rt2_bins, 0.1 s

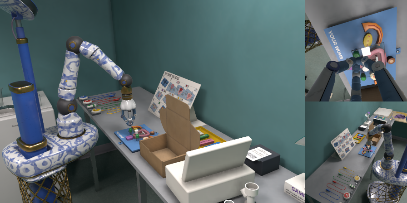R 308 -231 975, 1 -1 -100, 48 -88 1, 0, tips 0 -7 147, 6 3 147, -6 3 147. Base. Camera -632 -1475 1657, 63 70 -34, 73 -68 -5

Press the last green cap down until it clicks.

0 128 128 139 128 128 128 212 128 118 129 139 134 130 117 134 130 128 128 128
